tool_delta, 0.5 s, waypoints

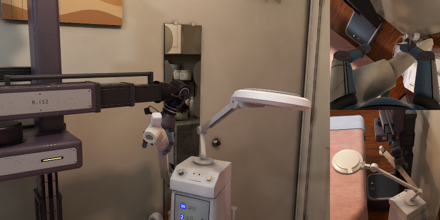R -43 356 1282, -39 92 4, 74 30 60, 78, tips 0 -46 147, 40 23 147, -41 25 147. Camera 660, 0 16 99, 100 0 0

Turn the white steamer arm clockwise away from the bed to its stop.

R524472494508519526489t500499500i501501500m506493498
